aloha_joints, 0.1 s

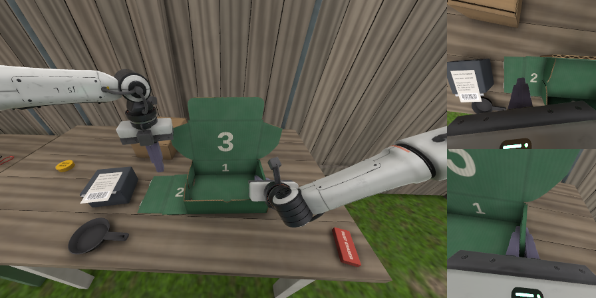R joints 103 29 -132 124 -158 70 -59, 529 -129 28, 79 3 -61, 3 -100 0, 9. L joints 116 37 -117 91 -70 81 -119, 501 219 115, 0 3 -100, 24 -97 -3, 0. Torso joints 290. Base. Camera 156 1 471, 78 1 -62, 2 -100 0
[2.024, 0.651, -2.042, 1.584, -1.227, 1.415, -2.079, 0.00, 1.804, 0.501, -2.312, 2.166, -2.758, 1.230, -1.023, 0.07, 0.290, 0.000, 0.000, 0.000]

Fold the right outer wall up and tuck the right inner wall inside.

[1.975, 0.726, -2.062, 1.594, -1.298, 1.381, -2.356, 0.00, 1.794, 0.549, -2.303, 2.184, -2.762, 1.235, -1.047, 0.00, 0.288, 0.000, 0.000, 0.000]
